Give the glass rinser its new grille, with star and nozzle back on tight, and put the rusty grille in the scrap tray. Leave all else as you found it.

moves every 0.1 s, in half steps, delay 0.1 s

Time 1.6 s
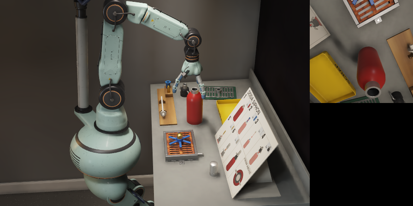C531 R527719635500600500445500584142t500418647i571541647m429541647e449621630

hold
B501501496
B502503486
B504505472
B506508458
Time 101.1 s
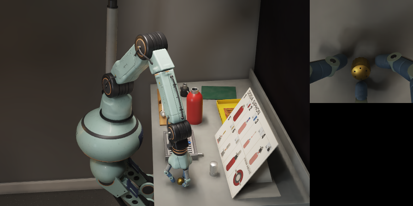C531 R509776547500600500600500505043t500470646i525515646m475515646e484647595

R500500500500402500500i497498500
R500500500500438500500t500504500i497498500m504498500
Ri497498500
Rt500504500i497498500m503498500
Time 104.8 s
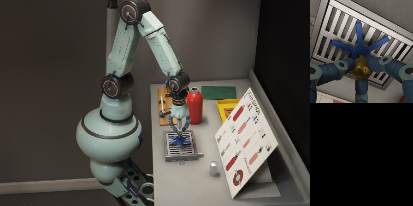C531 R511756606500600500504500600020t500482646i516509645m485509645e469624636

R502506499
R502514501
R501516502
R500516500
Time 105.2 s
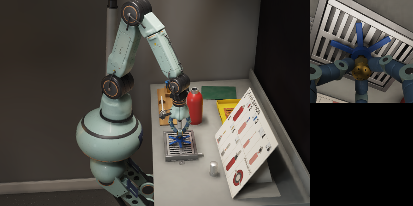C531 R511758606500600500504500600020t500482646i516509645m485509645e470625635

R500514500
R500514500
Rm523486484
hold
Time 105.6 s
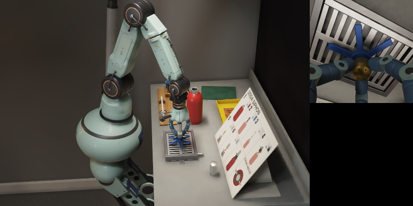C531 R511761606500600500504500600020t500482646i516509645m485509645e473626633

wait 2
R499502498
R499504498500508500500
R499504498500544500500
R499502498500582500500
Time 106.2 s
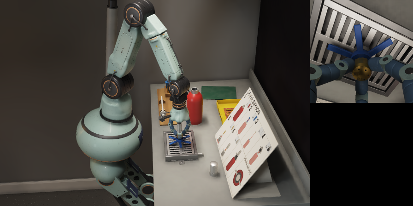C531 R511761606500600500511500599020t500482645i516509645m485509645e473626633

R499502498500598500500
R499504498500602500500
R500502500500606500500
R500502500500606500500t500519490m522485485
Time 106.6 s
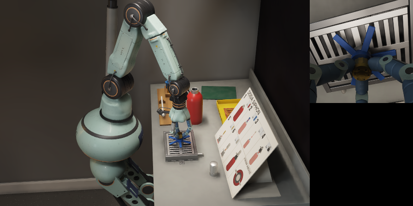C531 R511761606500600500575500566020t500482645i517509645m486509645e473626633

R500504500500604500500
R500502500502602499500
R500502500502602499500
R500502500500604500500
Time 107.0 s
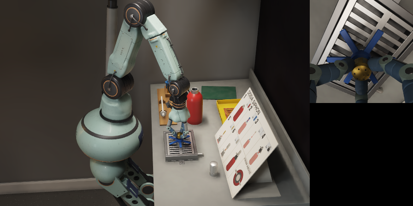C531 R511761606500600500600500494020t500482646i516509645m485509645e473626633

R500502500500602500500
R500502500500604500500
R502502499500604500500
R502502499500602500500
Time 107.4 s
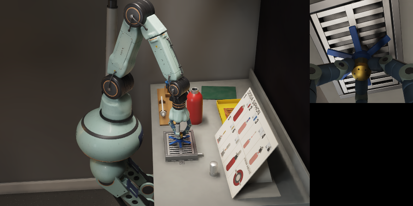C531 R511761606500600500574500433020t500482646i516509645m485509645e473626633

R502502499500604500500i477487486
R502502499500604500500
R502502499500604500500
R502502499500602500500
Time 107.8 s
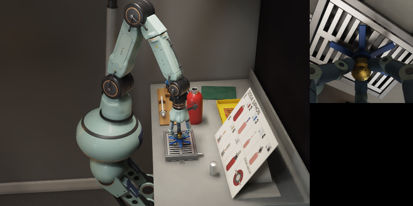C531 R511761606500600500496500400020t500482646i516509645m485508645e473626633

R502502499498604501500
R502502499498602501500
R502502499500602500500
R501502498500602500500
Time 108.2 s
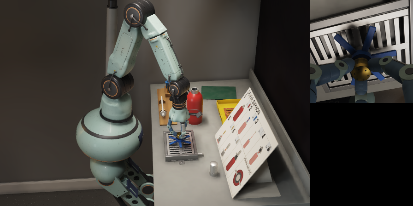C531 R511761606500600500427500432020t500482645i516509645m485508645e473626633

R501502498500602500500
R502502499498604501500t500515492i483489490m518489489
R501502498498604501500t500505498i494496497m507496497
R501502498500598500500t500499500i501500500m499500500
